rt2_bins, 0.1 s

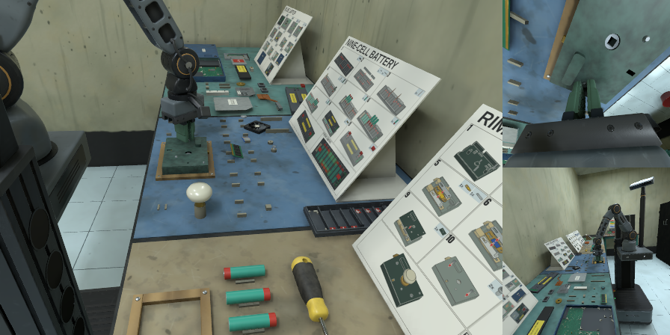R 211 -335 842, -1 0 -100, -64 77 1, 8. Base. Camera -597 -371 1225, 85 -15 -51, -15 -99 4

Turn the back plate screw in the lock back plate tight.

0 129 126 128 128 128 85 255 128 128 128
